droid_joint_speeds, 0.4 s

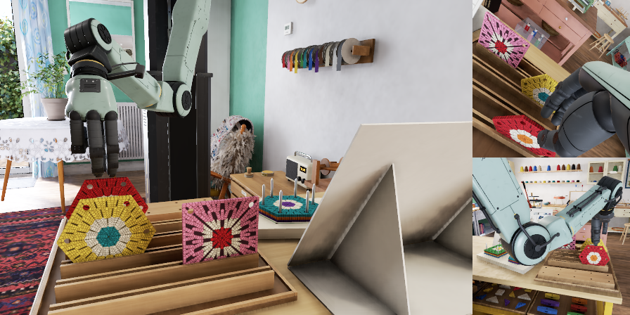R joints 49 19 99 23 -88 -35, 523 -367 160, 0 0 -100, 99 -16 0, 18, tips 19 38 148, 30 75 150, 8 75 150, -13 49 79. Torso joints 701. Camera 1164 -453 304, -85 48 -20, 49 87 2

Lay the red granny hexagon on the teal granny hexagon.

[-0.01, -0.04, -0.11, -0.01, 0.13, -0.07, 0.85, 0.000, 0.000, 0.000, 0.000, 0.000, 0.000, 0.000, 0.000, 0.000, 0.000, 0.000, 0.000, 0.000]
